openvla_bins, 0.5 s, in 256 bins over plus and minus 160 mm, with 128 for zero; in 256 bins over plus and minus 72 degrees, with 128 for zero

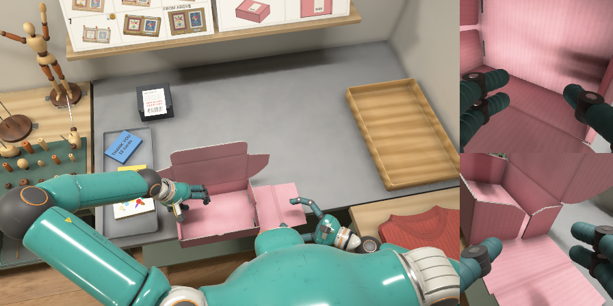R 179 182 1152, -85 -35 39, 40 -92 6, 59, tips 0 -39 145, 12 38 146, -12 37 146. L -103 145 1132, 41 31 86, -86 44 25, 47, tips 0 33 146, 12 -31 146, -12 -31 147. Base. Camera 1944, 1 -52 -85

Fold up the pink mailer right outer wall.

137 194 126 91 131 155 121 128 128 128 128 128 128 128 128 128 163 136 177 129 141 113 95 128 128 128 128 128 128 128 128 128 128 128 128
